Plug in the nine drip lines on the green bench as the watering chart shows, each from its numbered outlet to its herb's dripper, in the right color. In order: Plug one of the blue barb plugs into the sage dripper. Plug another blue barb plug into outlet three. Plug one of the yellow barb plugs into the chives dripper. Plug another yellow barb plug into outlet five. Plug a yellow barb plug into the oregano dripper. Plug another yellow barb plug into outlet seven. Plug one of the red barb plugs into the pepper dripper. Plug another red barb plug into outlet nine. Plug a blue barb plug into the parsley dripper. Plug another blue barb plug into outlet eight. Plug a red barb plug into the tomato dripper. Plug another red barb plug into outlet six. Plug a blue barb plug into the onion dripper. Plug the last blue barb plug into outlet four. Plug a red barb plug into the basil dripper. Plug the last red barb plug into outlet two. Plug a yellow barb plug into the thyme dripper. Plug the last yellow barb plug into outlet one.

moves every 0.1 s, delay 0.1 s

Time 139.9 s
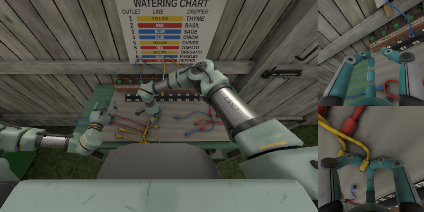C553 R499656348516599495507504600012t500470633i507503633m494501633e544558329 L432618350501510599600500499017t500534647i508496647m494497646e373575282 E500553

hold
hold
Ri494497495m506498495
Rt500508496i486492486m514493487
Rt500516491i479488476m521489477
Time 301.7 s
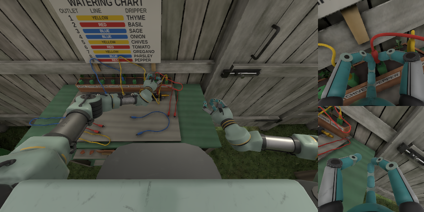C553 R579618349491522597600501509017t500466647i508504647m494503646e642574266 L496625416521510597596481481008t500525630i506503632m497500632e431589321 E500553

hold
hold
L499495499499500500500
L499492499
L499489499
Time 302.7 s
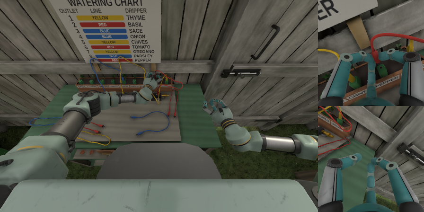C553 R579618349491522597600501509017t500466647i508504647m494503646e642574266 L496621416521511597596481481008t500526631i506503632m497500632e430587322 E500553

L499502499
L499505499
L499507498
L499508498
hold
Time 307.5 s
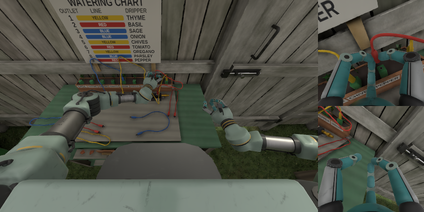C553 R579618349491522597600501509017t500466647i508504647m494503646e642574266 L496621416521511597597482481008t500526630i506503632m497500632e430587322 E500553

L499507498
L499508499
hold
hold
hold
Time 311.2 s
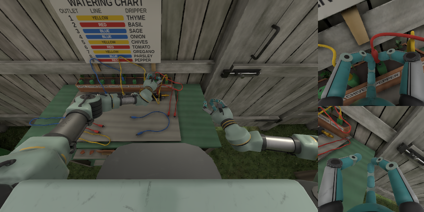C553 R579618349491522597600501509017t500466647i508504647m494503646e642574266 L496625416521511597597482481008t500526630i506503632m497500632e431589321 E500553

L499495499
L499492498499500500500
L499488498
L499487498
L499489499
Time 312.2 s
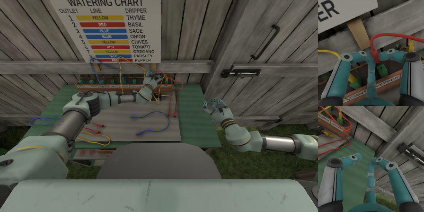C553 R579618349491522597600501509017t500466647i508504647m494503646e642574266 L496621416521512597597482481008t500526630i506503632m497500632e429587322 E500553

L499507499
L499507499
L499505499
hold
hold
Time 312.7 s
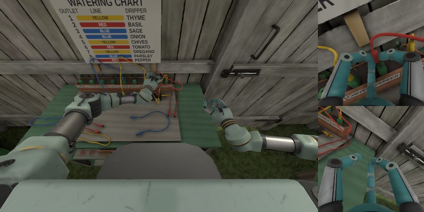C553 R579618349491522597600501509017t500466647i508504647m494503646e642574266 L496624416521512597597482481008t500526630i506503632m497500632e430588321 E500553

L499499498
hold
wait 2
L499503499501500500500
L499507499
L499510499
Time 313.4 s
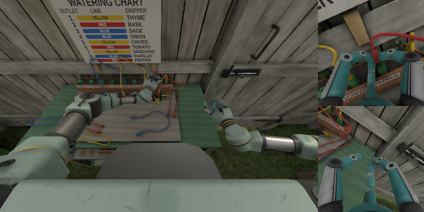C553 R579618349491522597600501509017t500466647i508504647m494503646e642574266 L496625416521511597597482481008t500526630i506503632m497500632e430589321 E500553

L499511498501500499500
L498510498t500490496i478506481m518509481
L498511498t500488494i476507478m520510478
Lt500486493i474508475m522511475
L498511499t500485492i473509473m522511473
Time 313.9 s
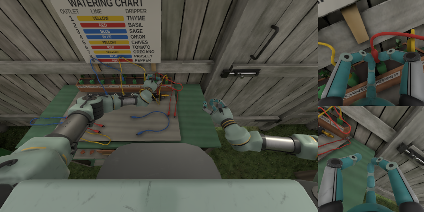C552 R579618349491522597600501509017t500466647i508504647m494503646e642574267 L496626417521509597596482481008t500526630i507503632m498500632e432591322 E500553

Lm522511473
L499510500
L499510499
hold
hold
L499508499
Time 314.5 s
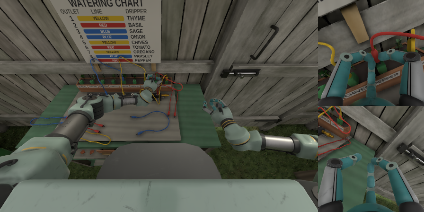C552 R579618350491522597600501509017t500466647i508504647m494503646e642574267 L496626417521510597596481481008t500525630i507503632m498500632e432591322 E500553

L499505499
L499501498
hold
hold
L499501498
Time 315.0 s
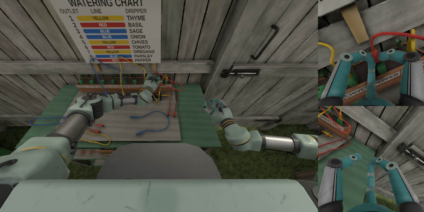C553 R579618350491522597600501509017t500466647i508504647m494503646e642574267 L496626416521510597596481481008t500525630i507503632m498500632e432590321 E500553

hold
hold
hold
L499498499
L499495499
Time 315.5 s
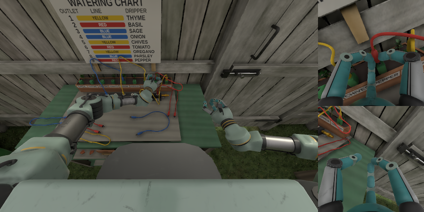C553 R579618349491522597600501509017t500466647i508504647m494503646e642574266 L496626416521510597596481481008t500525630i507503632m497500632e431590321 E500553

hold
Lt500487493i475508475m521510475
Lt500491496i478506482m518508482
Lt500492496i479505482m517508482
hold
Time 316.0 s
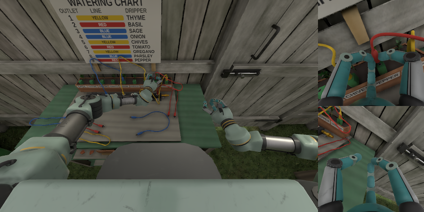C553 R579618349491522597600501509017t500466647i508504647m494503646e642574266 L496625416521510597596481481008t500525630i506503632m497500632e431590321 E500553

hold
hold
L499495499499500500500
L499492498
L499488498
L499487498499500500500
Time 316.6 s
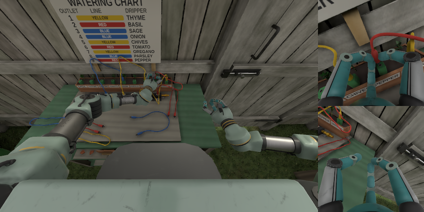C553 R579618349491522597600501509017t500466647i508504647m494503646e642574266 L496624416521511597596481481008t500526630i506503632m497500632e431589321 E500553

L499489499
L499491499
L500495499
L499498499
L499502499
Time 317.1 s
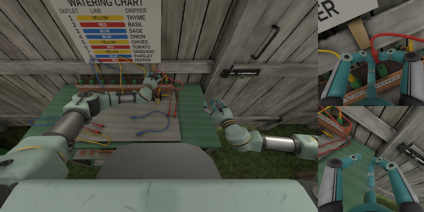C553 R579618349491522597600501509017t500466647i508504647m494503646e642574266 L496621416521512597596482481008t500526630i506503632m497500632e429587322 E500553

L499505499
L499507499
L499508499
hold
hold
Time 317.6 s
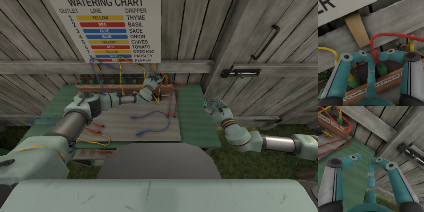C553 R579618349491522597600501509017t500466647i508504647m494503646e642574266 L496623416521512597596481481008t500526630i506503632m497500632e430588321 E500553

L499500498
hold
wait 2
L499503499501500500500
L498507499
L499510499
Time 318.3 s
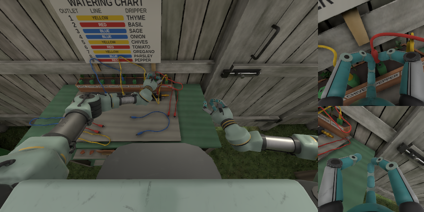C553 R579618349491522597600501509017t500466647i508504647m494503646e642574266 L496624416521512597596482481008t500526630i506503632m497500632e430589321 E500553

L499510498
L499510498t500490496i478506481m518509481
L498511498500500500500t500488494i476507478m520510478
Lt500486493i474508475m522511475
Lt500485492i473509473m523511473
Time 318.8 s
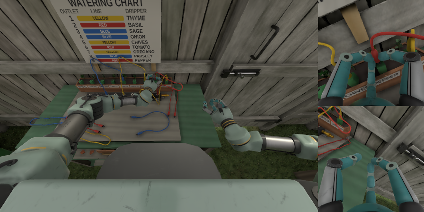C553 R579618349491522597600501509017t500466647i508504647m494503646e642574267 L496626417521510597596482481008t500526630i507503632m497500632e432591321 E500553

hold
L499510500m522511473
L499510499
hold
L499509499
L499508499
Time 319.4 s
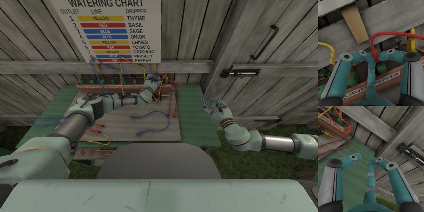C552 R579618350491522597600501509017t500466647i508504647m494503646e642574267 L496626417521510597597482481008t500525630i507503632m498500632e432591322 E500553

L499504499
L499501498
L499500498
hold
hold
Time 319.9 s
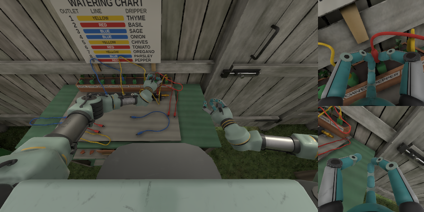C553 R579618349491522597600501509017t500466647i508504647m494503646e642574266 L496626416521511597596482481008t500525630i507503632m498500632e432590321 E500553

hold
L499498498
L499496499
L499495499
hold
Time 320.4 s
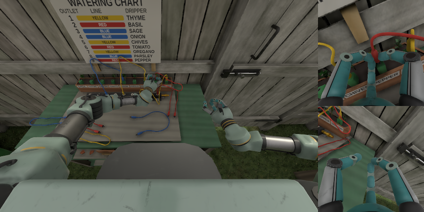C553 R579618349491522597600501509017t500466647i508504647m494503646e642574266 L496626416521511597596482481008t500525630i507503632m498500632e431590321 E500553

Lt500489495i476507479m519509479
Lt500492496i479505482m517508482
hold
hold
hold
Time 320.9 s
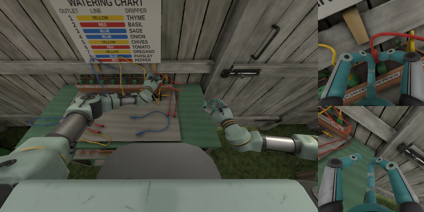C553 R579618349491522597600501509017t500466647i508504647m494503646e642574266 L496625416521510597597482481008t500526630i506503632m497500632e431590321 E500553

L499495499
L499491499499500500500
L499488499
L499487499
L499489499
hold
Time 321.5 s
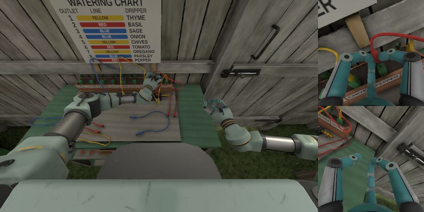C553 R579618349491522597600501509017t500466647i508504647m494503646e642574266 L496622416521511597597482481008t500526630i506503632m497500632e430588321 E500553

hold
L499498499
L499502499
L499505498
L500507498
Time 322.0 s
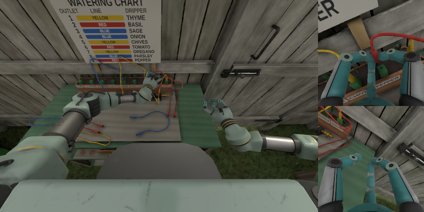C553 R579618349491522597600501509017t500466647i508504647m494503646e642574266 L496621416521511597597482481008t500526630i506503632m497500632e429587322 E500553

L499507498
L499505499
hold
hold
hold
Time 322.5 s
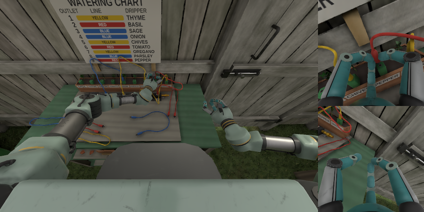C553 R579618349491522597600501509017t500466647i508504647m494503646e642574266 L496624416521511597597482481008t500526630i506503632m497500632e430589321 E500553

L499499498
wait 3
L499503499
L498507499501500500500
L499510499
L499510498
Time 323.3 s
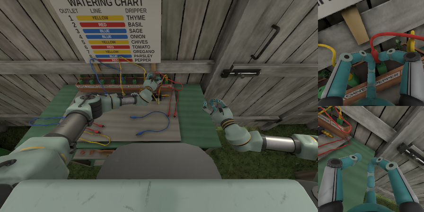C553 R579618349491522597600501509017t500466647i508504647m494503646e642574266 L496626416521511597597482481008t500526630i506503632m497500632e431590321 E500553

L499510498t500490496i478506481m518509481
L498511498t500488494i476507478m520510478
Lt500486493i474508475m522511475
Lt500485492i473509473m522511473
L499510500
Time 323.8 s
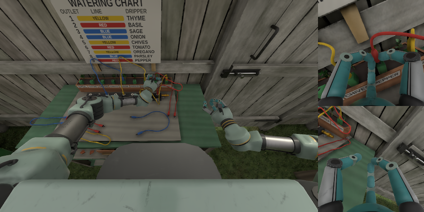C552 R579618350491522597600501509017t500466647i508504647m494503646e642574267 L496626417521510597597482481008t500526630i507503632m498500632e432591322 E500553

Lm522511473
L499510499
hold
L499509499
L499508499
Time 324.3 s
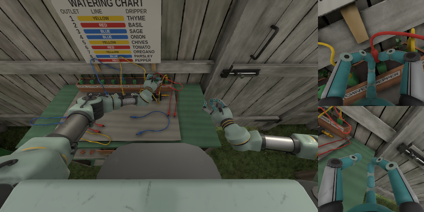C552 R579618350491522597600501509017t500466647i508504647m494503646e642574267 L496626417521510597597482481008t500525630i507503632m498500632e432591322 E500553

L499504499e502500501
L499501498e501498502
L499500498
hold
hold
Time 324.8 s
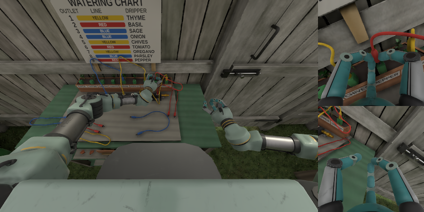C553 R579618349491522597600501509017t500466647i508504647m494503646e642574266 L496626416521511597597482481008t500525630i507503632m498500632e432590321 E500553

hold
L499498498
L499496499
L499495499
Lt500487494i474508476m521510476
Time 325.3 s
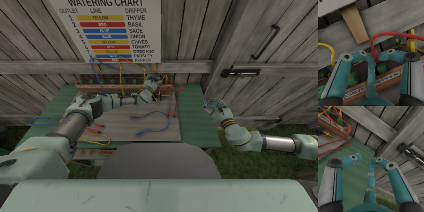C553 R579618349491522597600501509017t500466647i508504647m494503646e642574266 L496626416521511597597482481008t500525630i507503632m497500632e431589321 E500553

Lt500491496i478506482m518508482
Lt500492496i479505482m517508482
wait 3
L500498498
L501498498
L502500498
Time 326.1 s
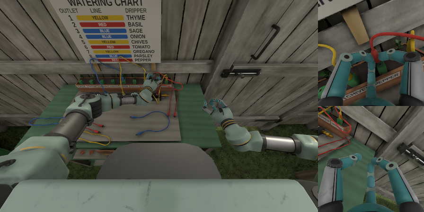C553 R579618349491522597600501509017t500466647i508504647m494503646e642574266 L496625416521511597597482481008t500526630i506503632m497500632e431589321 E500553

L501502499
L501504500
L500505499
L499504499
Lt500490496i478506481m518509481
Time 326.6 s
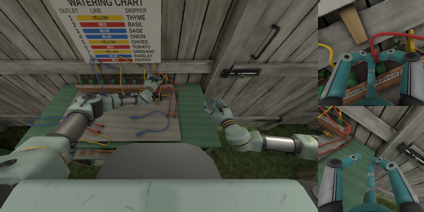C553 R579618349491522597600501509017t500466647i508504647m494503646e642574266 L497626416521511597597482481008t500526630i506503632m497500632e432590321 E500553

L499503499t500488494i476507478m520510477
Lt500486493i474508475m522511475
Lt500486492i473509473m523512473
hold
L499502499
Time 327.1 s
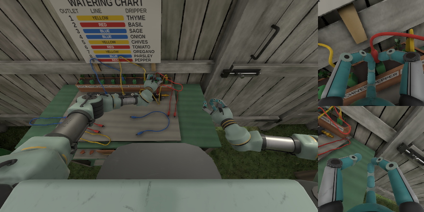C553 R579618349491522597600501509017t500466647i508504647m494503646e642574266 L497626416521511597597482481007t500525630i507503632m497500632e432590322 E500553

L499498499
L499495500
hold
hold
L499498499t500488493i475508475m521511475
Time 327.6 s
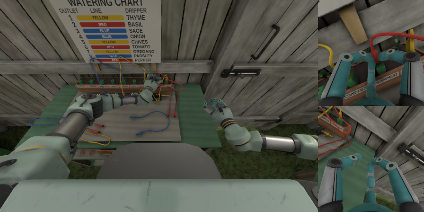C553 R579618349491522597600501509017t500466647i508504647m494503646e642574266 L497626416521511597597482481007t500525630i506503632m497500632e432589321 E500553

L499500499t500491496i478506482m518509481
L499503498t500492496i479506482m517508482
L499504499
Lt500491496i478506481m518509481
Lt500488494i476507478m520510477
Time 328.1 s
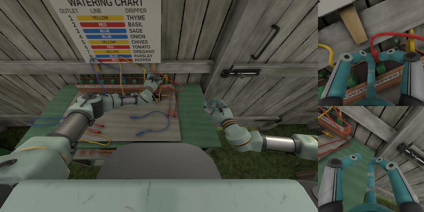C553 R579618349491522597600501509017t500466647i508504647m494503646e642574266 L497626416521510597597482481008t500525630i506503632m497500632e432590321 E500553

Lt500486493i474508475m522511475
Lt500486492i473509473m523512473
hold
hold
L499496499
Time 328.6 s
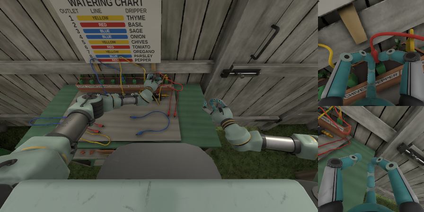C553 R579618349491522597600501509017t500466647i508504647m494503646e642574266 L497626416521511597597482481007t500525630i507503632m498500632e432590322 E500553

L498489498
L497478493
L496468483501499499500t500488493i475508475m521511475
L493470462t500491496i478506481m518509481
L490477442499500499500t500492496i479506482m517508482
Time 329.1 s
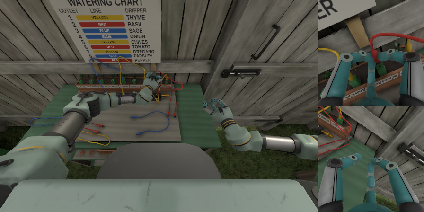C553 R579618349491522597600501509017t500466647i508504647m494503646e642574265 L496620413521511597597482481007t500525630i506503632m497500632e429588321 E500553

L488486427493499495500t500491496i478506481m518509481
L489492420484498490500t500489494i476507478m520510477
L491497420474496486500t500487493i474509475m522511474e467505483
L494501422466495486500t500486492i473509473m523512473
L496505428460495490500
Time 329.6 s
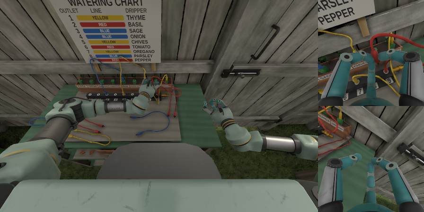C553 R580618349491522597600501509017t500466647i508504647m494503646e642574266 L492616387520525595594470488007t500525630i506503632m497500632e414589315 E500553

L498509433457496495500
L499512439456498500500
L500515444454500504500
L501519448453502506500
L502522452451503507500
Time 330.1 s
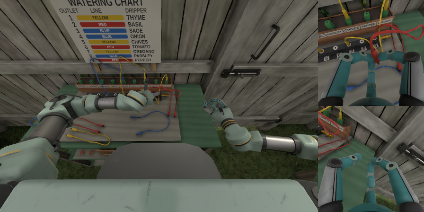C553 R580618349491522597600501509017t500466647i508504647m494503646e642574266 L491622363518571569593466511007t500525630i506503632m497500632e411585316 E500553

L502526457449503507500
L503529462448502506500
L503536466449500504500
L503542471452498502500
L503545478464497501500
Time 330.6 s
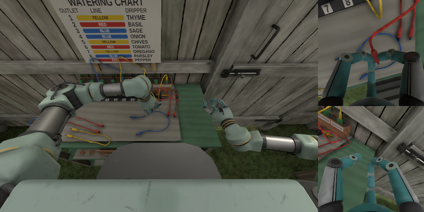C553 R580618349491522597600501509017t500466647i508504647m494503646e642574266 L492635346511599511596487524007t500525630i506503632m497500632e416576322 E500553

L502543484478497500500t500488494i475508476m522511476
L501538491t500491496i478506482m518509481
L500533494496499500500t500492496i479506482m517508482
L499525497
L499517499
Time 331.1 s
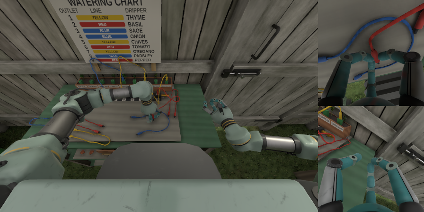C553 R579618349491522597600501509017t500466647i508504647m494503646e642574266 L493650341510598485595495529008t500525630i506503632m497500632e422584321 E500553

R499499499 L499510499
hold
hold
hold
hold
L499495499
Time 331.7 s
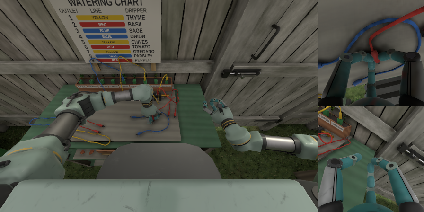C553 R579618349491522597600501509017t500466647i508504647m494503646e642574266 L493654341510598485595495529008t500525630i506503632m497500632e423587320 E500553

L499492499
L499492499
hold
hold
hold
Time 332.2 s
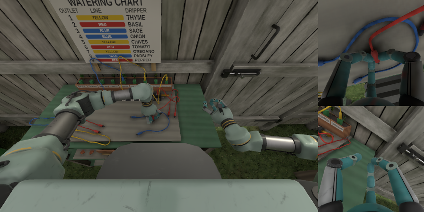C553 R579618349491522597600501509017t500466647i508504647m494503646e642574266 L493653341510598485595495529008t500525630i506503632m497500632e423586320 E500553

hold
Lt500496509i491499502m506502502
hold
Li491499502m506502502
Lt500496502i494499502m504501502
Lt500497501i496498503m503501503
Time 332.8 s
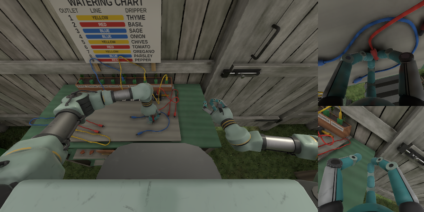C553 R579618349491522597600501509017t500466647i508504647m494503646e642574266 L493653341510598485595495529008t500525640i506500639m495498639e423586320 E500553

Lt500497501i497498503m502501503
Li499498503m500500503
Li500498504
hold
Li501497503
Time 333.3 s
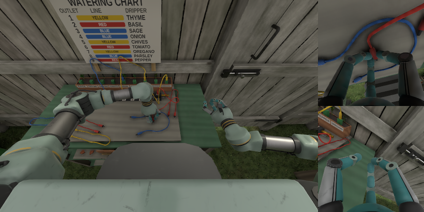C553 R579618349491522597600501509017t500466647i508504647m494503646e642574266 L493652341510598486595494529008t500522641i506498644m494496645e423585321 E500553

Li502495504
Li504492505
Li504490505
Li506488505
Li508487505
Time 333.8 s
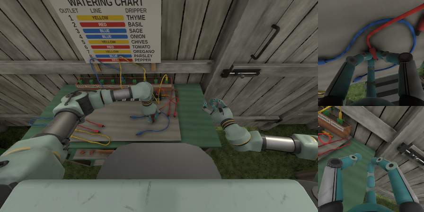C553 R579618349491522597600501509017t500466647i508504647m494503646e642574266 L493651341510598486595494529009t500523641i505498646m492496646e423585321 E500553

Li510485505
Li511484506
Li512484506
Lt500500502i513484506
Lt500503503i514484506
